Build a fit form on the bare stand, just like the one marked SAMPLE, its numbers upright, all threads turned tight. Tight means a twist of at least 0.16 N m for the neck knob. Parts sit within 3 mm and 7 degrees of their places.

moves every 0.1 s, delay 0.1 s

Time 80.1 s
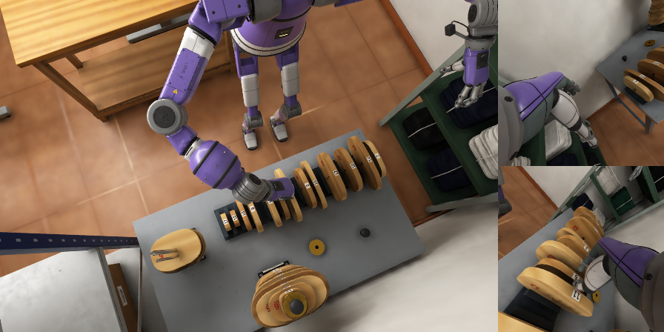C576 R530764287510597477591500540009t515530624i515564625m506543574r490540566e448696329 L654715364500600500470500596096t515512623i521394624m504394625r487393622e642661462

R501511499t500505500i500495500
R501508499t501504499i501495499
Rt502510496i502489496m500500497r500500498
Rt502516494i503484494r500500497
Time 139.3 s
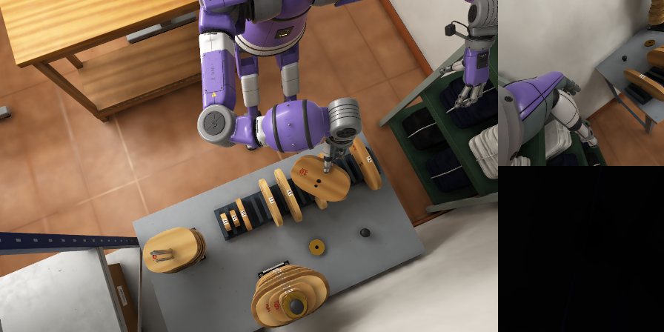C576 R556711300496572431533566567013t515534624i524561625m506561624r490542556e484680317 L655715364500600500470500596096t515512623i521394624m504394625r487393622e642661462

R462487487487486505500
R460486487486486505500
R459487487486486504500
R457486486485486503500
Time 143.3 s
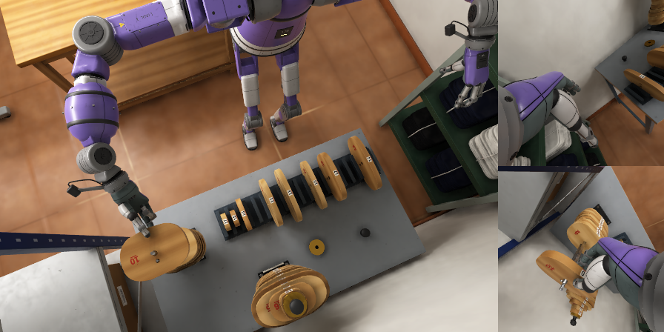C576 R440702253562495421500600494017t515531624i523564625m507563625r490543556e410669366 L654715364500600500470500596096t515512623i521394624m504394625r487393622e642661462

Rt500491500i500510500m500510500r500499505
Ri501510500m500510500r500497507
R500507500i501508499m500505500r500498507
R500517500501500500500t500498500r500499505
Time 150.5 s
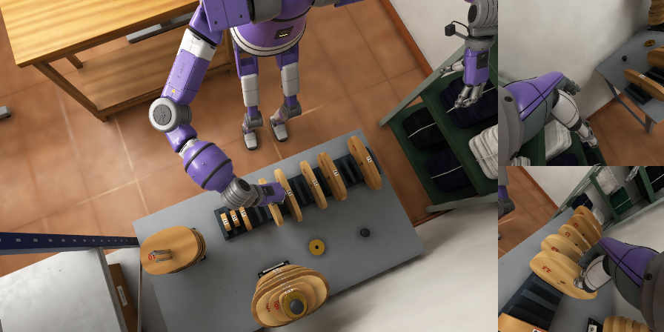C576 R522758283511597476591500540013t514533624i524560625m506560625r490541559e447706335 L654715364500600500470500596096t515512623i521394624m504394625r487393622e642661462

R500446500499499501500
R500452500498495505500
R499463500496490509500r500501499
R498475500494487512500
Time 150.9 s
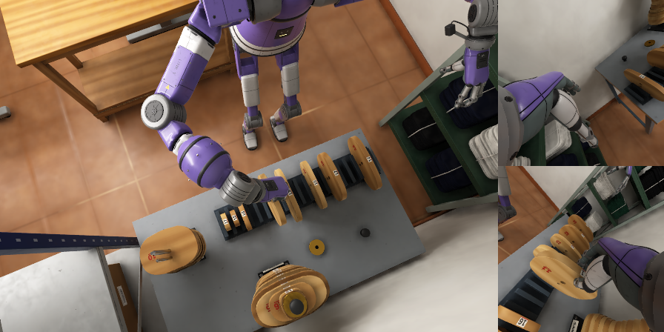C576 R522739283509596475590503543013t515533624i524560625m506561625r490542556e445697332 L654715364500600500470500596096t515512623i521394624m504394625r487393622e642661462

R496481499493487512500
R495483499493487512500
R494484499492486512500
R493485500492486511500
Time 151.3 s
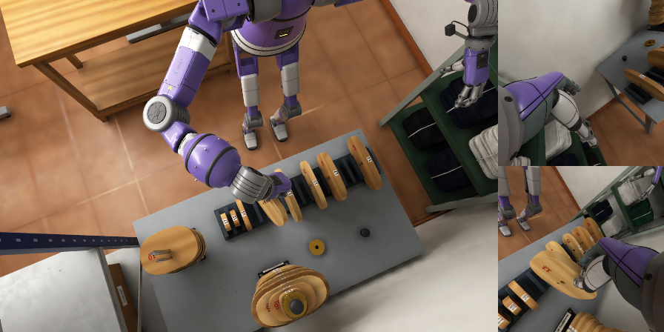C576 R520729282497594465577525559013t515533624i524560625m506560625r490543556e449691327 L654715364500600500470500596096t515512623i521394624m504394625r487393622e642661462

R491484499491487510500
R489484499490487510500
R488484498490487510500
R488484498490487509500
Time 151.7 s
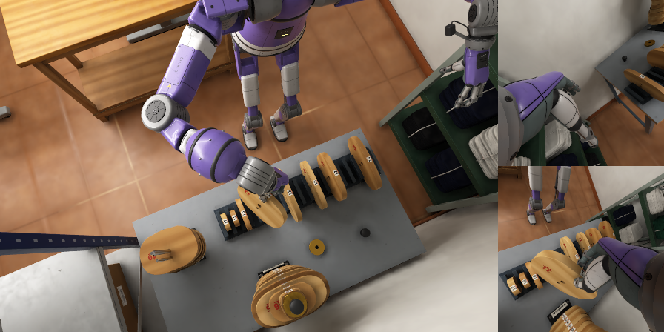C576 R516723281492587451559544568013t515533624i524560625m506560625r490543556e450686325 L654715364500600500470500596096t515512623i521394624m504394625r487393622e642661462

R488484498489487509500
R486484498488486508500
R485485498488486508500
R485485497488487507500
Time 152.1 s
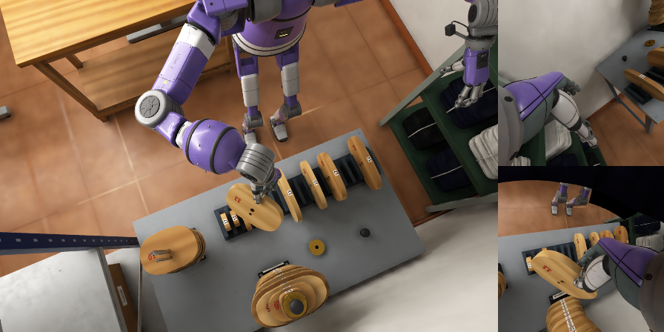C576 R510716279494577436540561569013t515533624i524560625m506560625r490543556e447682326 L655715364500600500470500596096t515512623i521394624m504394625r487393622e642661462

R484485497488487506500
R483485497488487506500
R482484497487487505500
R482484496487487504500
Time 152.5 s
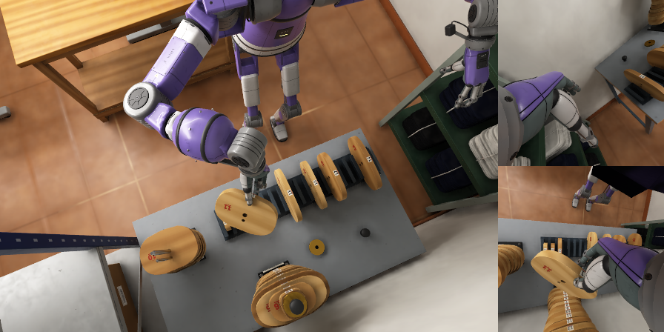C576 R504710277501564423521575563013t515533624i524560625m506560625r490543556e441679329 L654715364500600500470500596096t515512623i521394624m504394625r487393622e642661462

R481483496486487504500
R480484496486487503500
R478484495486486502500
R477483495486486502500
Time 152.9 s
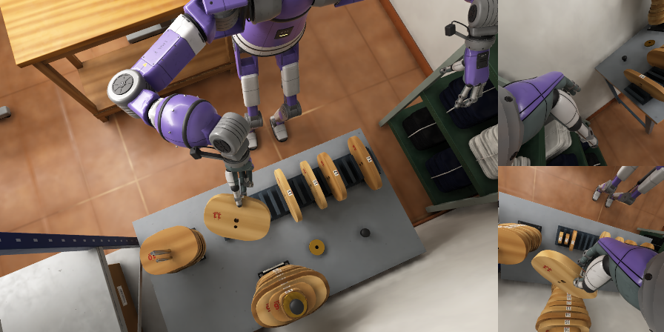C576 R496702275514548414507587550013t515533624i524561625m506560624r490543556e431677336 L654715364500600500470500596096t515512623i521394624m504394625r487393622e642661462

R475481494485487501500
R473481493486487500500
R472481492486487500500
R468482490486486499500
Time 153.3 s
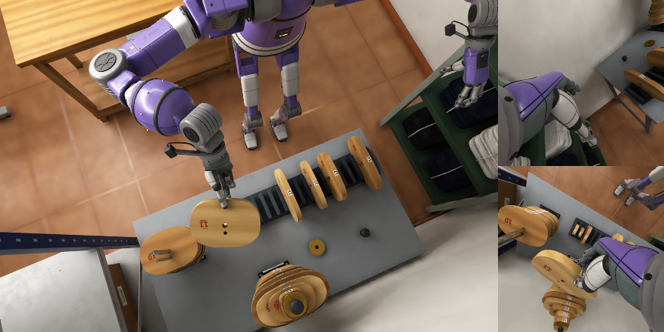C576 R487694272531531410499595532013t515533624i524561625m506560624r490543556e420674347 L654715364500600500470500596096t515512623i521394624m504394625r487393622e642661462

R465483489486486498500
R459484486486486498500
R454486484486487497500
R449490481487487497500
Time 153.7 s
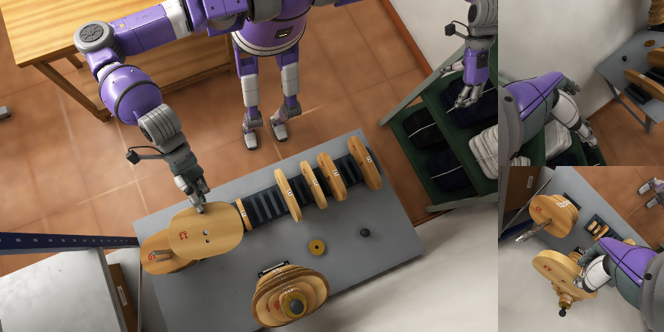C576 R472687266549513414497599513013t515533624i524560625m506560624r490543556e411669362 L654715364500600500470500596096t515512623i521394624m504394625r487393622e642661462

R447494480488489497500
R447499479490491497500
R448505479493494498500
R457507482495496499500
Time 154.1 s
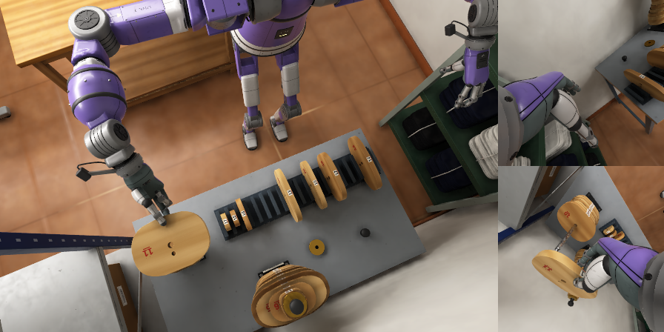C576 R451685258561498421501600498013t515533624i524560625m506560624r490543556e408666370 L654715364500600500470500596096t515512623i521394624m504394625r487393622e642661462

R470507487
R483504493499500500500
hold
R499500500
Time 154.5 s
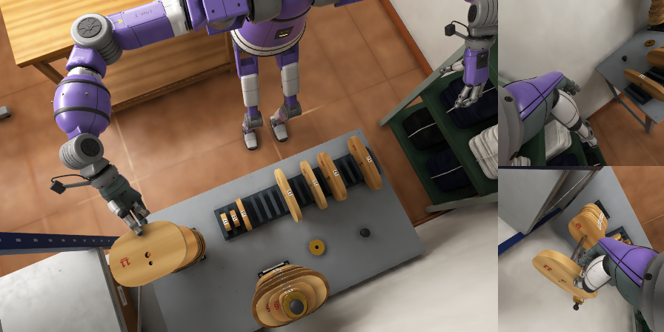C576 R440687253563495422502600496013t515533624i524561625m506560624r490543556e409667367 L654715364500600500470500596096t515512623i521394624m504394625r487393622e642661462

hold
hold
R500502500499501500500
R500505501
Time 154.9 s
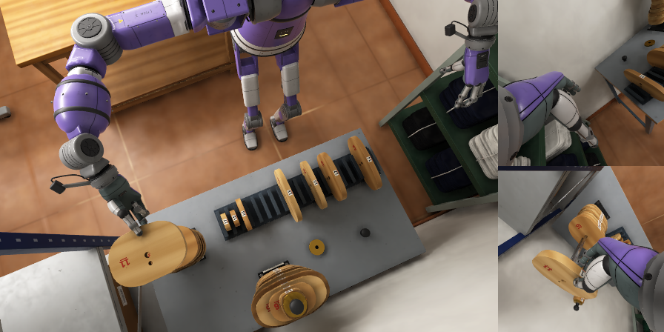C576 R440687253563495422502600496013t515533624i524560625m506560624r490543556e409668367 L654715364500600500470500596096t515512623i521394624m504394625r487393622e642661462

R500510502499501499500
R500514501
R500517501
R500517500
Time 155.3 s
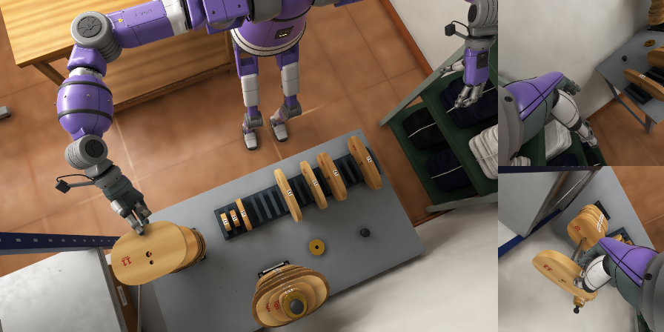C576 R440692254562494421503600495013t515533624i524560625m506560624r490543556e409667368 L654715364500600500470500596096t515512623i521394624m504394625r487393622e642661462

R500517500
R500517500t502523491m500491497
R500515500t501511497i499494499m500496499
R500513500t500499500i500501500m499500500
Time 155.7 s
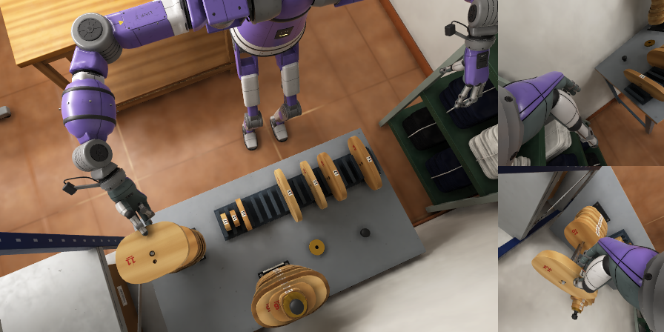C576 R440699254562494421503600495013t515533624i524561625m506560625r490543556e409668368 L654715364500600500470500596096t515512623i521394624m504394625r487393622e642661462

R500507500m500501500
Rt500499500i500502500m500502500
Rt500499500i500502500m500502500
Rt500497500i500503500m500503500
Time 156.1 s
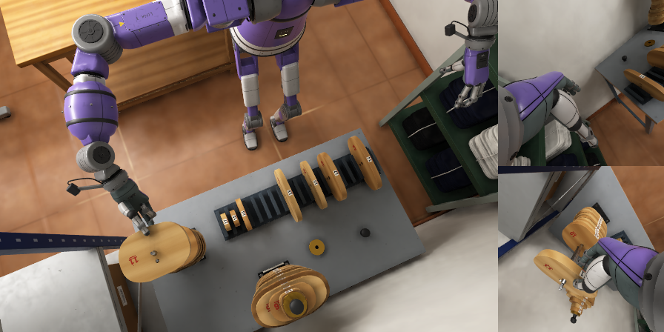C576 R440702254562494421503600494018t515531624i524563626m506563625r490543556e409668367 L654715364500600500470500596096t515512623i521394624m504394625r487393622e642661462

Rt500491500i500509500m500510500r500499504
Ri500510499m500511500r500499505
R500503500i500508499r500499505
R500512500501500501500i499504499m500502500r500499505
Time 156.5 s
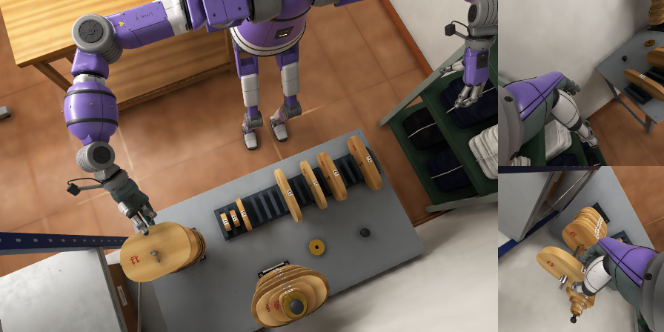C576 R440702254562494421503600494036t515523624i524574625m506573625r490542560e409668367 L654715364500600500470500596096t515512623i521394624m504394625r487393622e642661462

R500524500502500501500m500499500r500499505
R500535500503500501500i500499500m500498500
R501541500504500501500i500498501m500498500
R500536500503500501500i501497501
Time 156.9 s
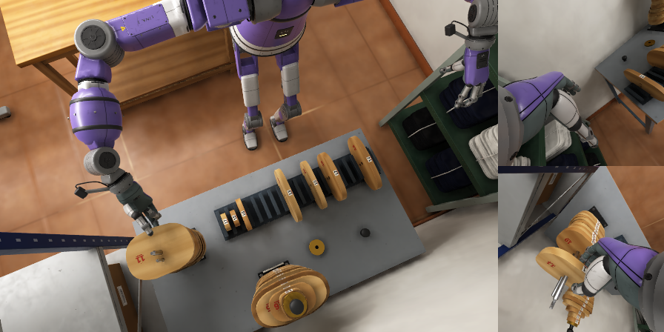C576 R440713254562497421501600497039t515522624i523576625m506574625r490541565e410670366 L654715364500600500470500596096t515512623i521394624m504394625r487393622e642661462

R500529501502500501500m501498500
R499520502i500498500m501498500
R499514503i500498500m500498500
R497510506i500498500
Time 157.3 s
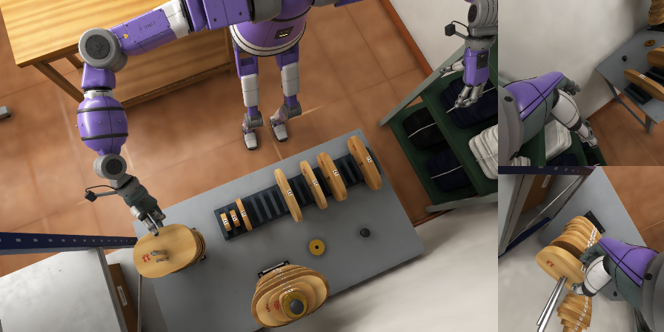C576 R440724254562500421500600500036t515521624i524574626m507572625r490541566e411673363 L654715364500600500470500596096t515512623i521394624m504394625r487393622e642661462

R496509509i500499500
R496508510m500504501
R496506510m500504501
R495504511
